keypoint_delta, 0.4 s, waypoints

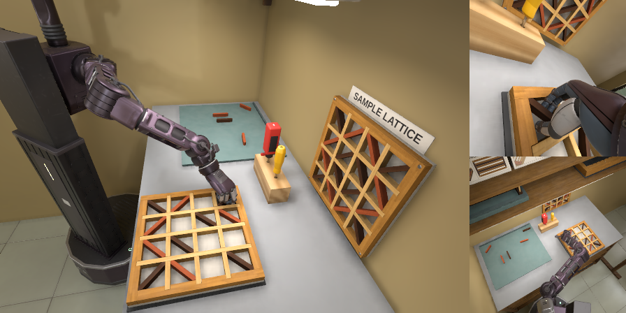R -1 589 534, 2 100 0, 82 -2 -57, 21, tips 13 21 104, 20 55 105, 5 54 104, -8 34 53, -17 32 48. Base. Camera 614, 3 61 79, 100 -5 0

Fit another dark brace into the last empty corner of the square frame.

R501463499496500503503500498t500502500i500500500m500504502r500500502l500500502 B500500500
